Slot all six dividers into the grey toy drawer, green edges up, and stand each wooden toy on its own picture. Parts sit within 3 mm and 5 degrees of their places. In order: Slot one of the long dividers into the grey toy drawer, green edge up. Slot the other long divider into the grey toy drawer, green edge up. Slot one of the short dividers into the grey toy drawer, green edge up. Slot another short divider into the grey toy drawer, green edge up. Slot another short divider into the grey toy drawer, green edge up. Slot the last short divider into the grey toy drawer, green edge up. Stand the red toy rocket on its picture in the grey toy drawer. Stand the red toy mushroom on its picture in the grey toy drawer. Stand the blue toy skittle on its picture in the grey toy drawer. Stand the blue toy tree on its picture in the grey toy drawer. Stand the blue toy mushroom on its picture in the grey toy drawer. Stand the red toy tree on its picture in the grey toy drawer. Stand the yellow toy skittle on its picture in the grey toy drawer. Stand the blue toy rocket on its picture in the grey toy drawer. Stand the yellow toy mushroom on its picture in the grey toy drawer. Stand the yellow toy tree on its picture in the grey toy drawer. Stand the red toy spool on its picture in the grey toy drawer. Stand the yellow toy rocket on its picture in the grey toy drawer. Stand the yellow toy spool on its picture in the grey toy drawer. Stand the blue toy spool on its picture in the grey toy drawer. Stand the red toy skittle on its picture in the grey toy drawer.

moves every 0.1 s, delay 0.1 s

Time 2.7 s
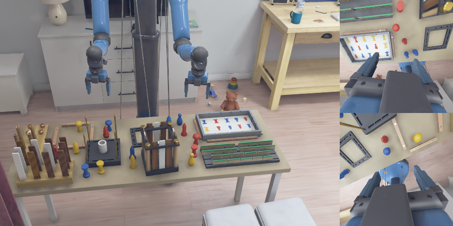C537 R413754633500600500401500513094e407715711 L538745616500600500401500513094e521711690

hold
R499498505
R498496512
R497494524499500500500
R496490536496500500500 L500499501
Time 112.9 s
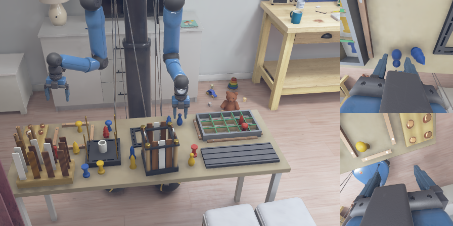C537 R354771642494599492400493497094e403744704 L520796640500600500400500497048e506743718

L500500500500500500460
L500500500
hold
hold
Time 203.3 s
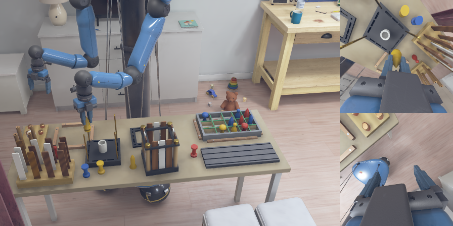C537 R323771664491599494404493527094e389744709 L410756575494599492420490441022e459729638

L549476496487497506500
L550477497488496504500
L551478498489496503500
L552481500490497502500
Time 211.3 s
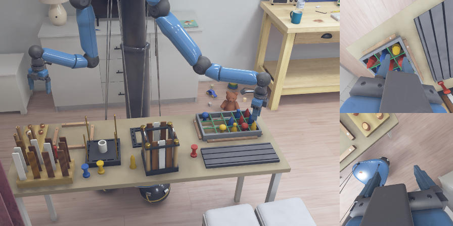C537 R323771664491599494404493527094e387744708 L619781622500600500449500414035e545720653

B516465500
B521455499
L494494499 B523450499
B522451499
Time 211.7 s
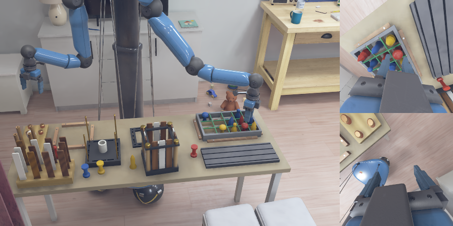C537 R306770662491599494404493528094e368744706 L602781619500600500449500414035e525720650

B520457500
B515468500
B508482500
hold
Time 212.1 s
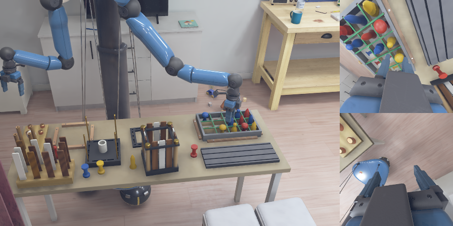C537 R286772659492600494404494528094e353744703 L582780616501600501448501414035e510720647

hold
hold
hold
hold
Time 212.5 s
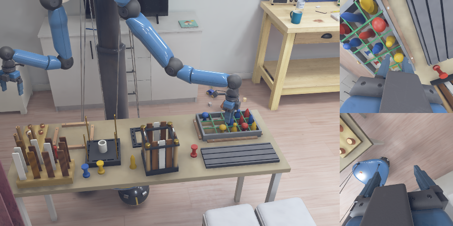C537 R287770659491599494404493528094e352744703 L584781616500600500449500414035e509720647

hold
hold
hold
hold
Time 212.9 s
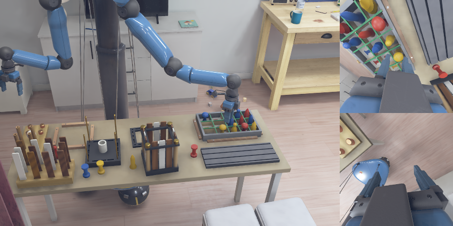C537 R285771659492599494404493528094e352744703 L582780616500600500448501414035e509720647

hold
L494501495500501500514
L486501489
L475503480500502500500
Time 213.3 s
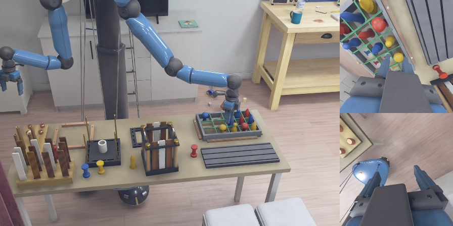C537 R286771659491599494404493528094e352744703 L582781615500600500448500415035e508721647

L467506472500504500500
L463507468500504500500
L462507467500504500500
L461507467500504500500
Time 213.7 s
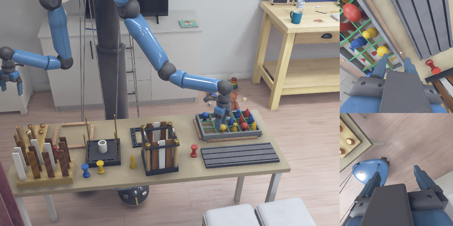C537 R286771659491599494404493528094e352744703 L567784602501600501444501417049e497727643

L460508467500505501500
L460507467500505501500
L462506467500504500500
L466506470499503500500
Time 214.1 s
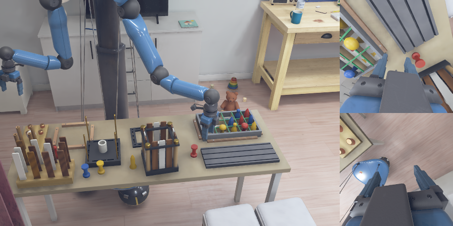C537 R286771659491599494404493528094e352744703 L549787587500600501438501422049e488730639

L471506475499503500500
L479504483
L487502489500502501500
L494501494
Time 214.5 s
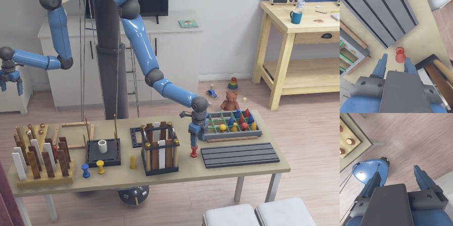C537 R286771659491599494404493528094e352744703 L538789577501600500435501424049e484731636

L497500497
hold
hold
hold
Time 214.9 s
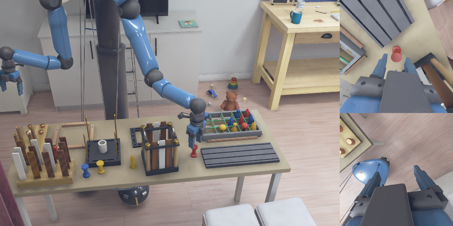C537 R286771659491599494404493528094e352744703 L537789576500600501434500425049e484731636

L500505500
L500512500
L499517500
L499518500
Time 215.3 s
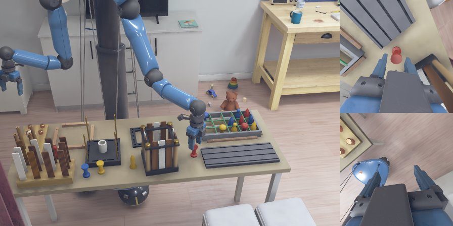C537 R286771659491599494404493528094e352744703 L537794576500600500434500425049e484731635

L500513500
L500506500
hold
hold
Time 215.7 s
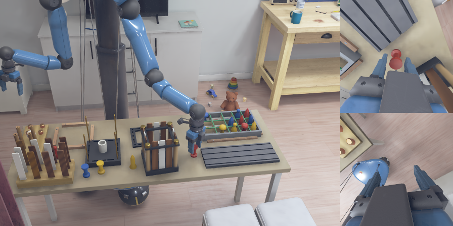C537 R286771659491599494404493528094e352744703 L537798576500600500434500425049e484730635

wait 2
L500500500500500500460
L500500500500500500460
L500500500500500500460
hold
L500499500500500500465
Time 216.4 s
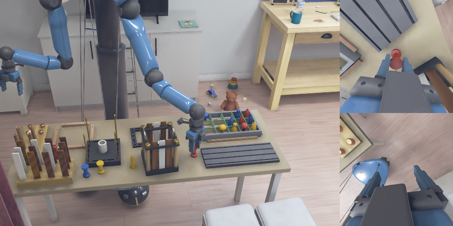C537 R286771659491599494404493528094e352744703 L537798576500600500434500425033e484730635

hold
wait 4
L500497500
L500491500
L500484501
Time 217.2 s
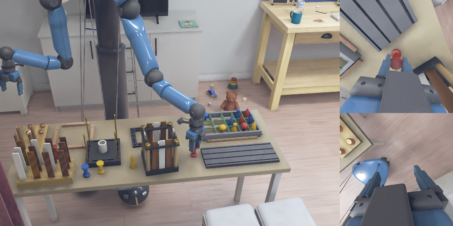C537 R286771659491599494404493528094e352744703 L537797576500600500434500425032e484731635

L501470502
L503460506
L508463516
L513474526
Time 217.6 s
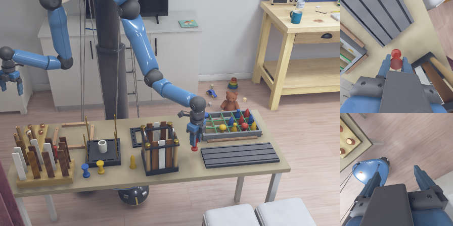C537 R286771659491599494404493528094e352744703 L537785577500600500434500425032e484731636

L519488536
L524499543
L525504547
L525505547
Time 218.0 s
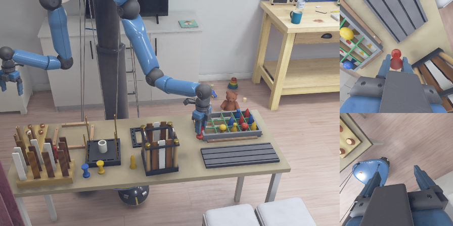C537 R286771659491599494404493528094e352744703 L546779594500600500434500425032e486734646

L524505547
L524504547
L525504546
L525505546
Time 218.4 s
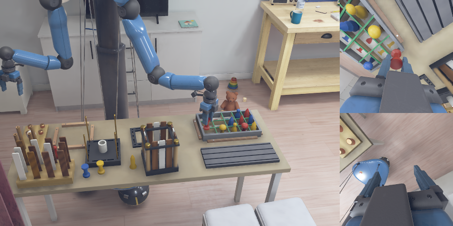C537 R286771659491599494404493528094e352744703 L557781615500600500434500425032e488735653

L524505546
L524504546
L522504542
L519503535
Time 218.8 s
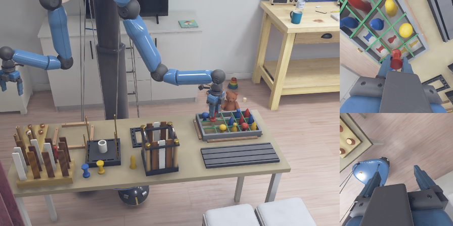C537 R286771659491599494404493528094e352744703 L566783633499600500434500425032e491735658

L513502525
L508501517
L505500509
L503500504
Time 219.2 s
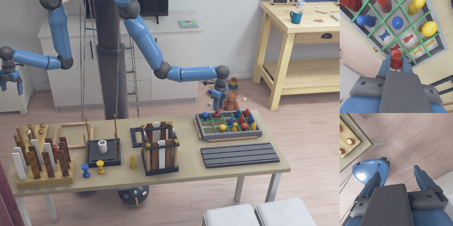C537 R286771659491599494404493528094e352744703 L572784646500600500434500425032e495733662

hold
hold
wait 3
L499499500
hold
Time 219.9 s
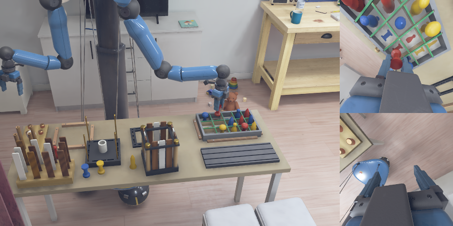C537 R286771659491599494404493528094e352744703 L573784646500600500434500425032e495733663

hold
hold
L499505499
L499511499
L499517500
